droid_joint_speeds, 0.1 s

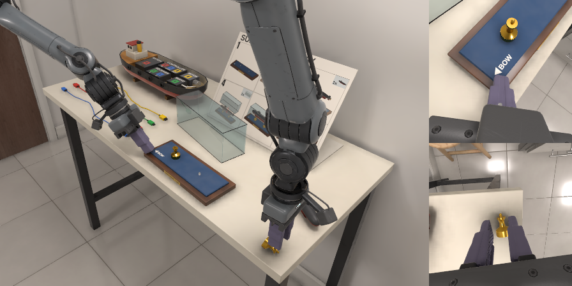R joints -3 83 -65 77 -23 5 8, 155 -651 52, 0 0 -100, -97 23 0, 24. L joints 40 -2 -101 63 -21 -19 48, 317 -211 34, 8 -57 -82, -99 -14 0, 0. Torso joints 620. Base. Camera -362 -735 636, 75 34 -57, 43 -90 2

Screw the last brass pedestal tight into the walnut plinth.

[0.00, 0.00, 0.00, 0.00, 0.00, 0.00, 0.00, 0.75, 0.00, 0.00, 0.00, 0.00, 0.00, 0.00, 0.00, 1.00, 0.000, 0.000, 0.000, 0.00]
